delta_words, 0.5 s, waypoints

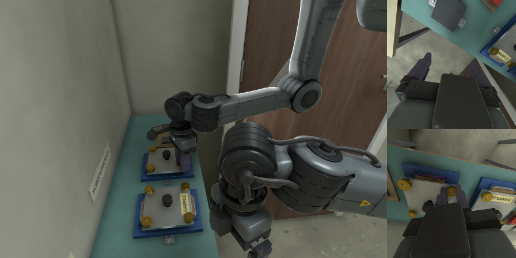R -38 468 536, 0 100 0, 46 0 -89, 24. L 70 388 223, 0 100 0, -47 0 88, 94. Base. Camera 517, 0 53 85, 100 1 0

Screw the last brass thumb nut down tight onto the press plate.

R away 1 cw 1 open 14 L right 0 B500500500
